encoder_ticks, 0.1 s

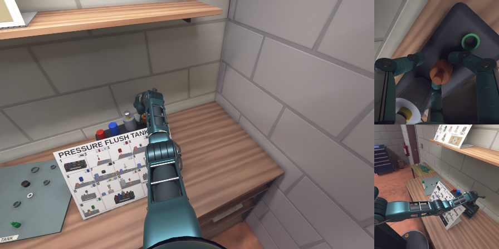R joints -13 60 41 29 -47 147, 757 218 165, 27 21 -94, -75 -57 -34, 44, tips 0 -30 153, 26 15 152, -26 15 153. Torso joints 676. Base. Camera 111 -1 745, 71 0 -70, 0 -100 0
1899,2733,2513,2378,1510,3718,44,0,-30,153,26,15,152,-26,15,153,676,0,0,2048

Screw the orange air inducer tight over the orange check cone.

1889,2698,2593,2335,1482,3775,39,0,-26,152,24,13,151,-23,14,152,676,0,0,2048
